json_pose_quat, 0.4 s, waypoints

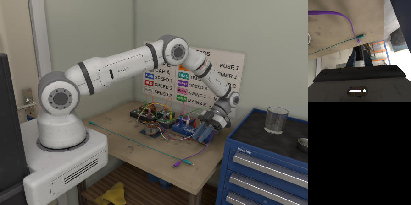R 484 -295 97, -73 26 -63, -38 -92 7, 23. Base. Camera -376 -642 602, 78 52 -36, 56 -82 3
{"arm": {"position": [0.484, -0.295, 0.097], "rotation": [0.052, -0.882, 0.192, 0.427], "gripper": 0.023}, "base": [0.000, 0.000, 0.000]}

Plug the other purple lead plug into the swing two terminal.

{"arm": {"position": [0.408, -0.265, 0.046], "rotation": [0.036, -0.902, 0.086, 0.422]}}
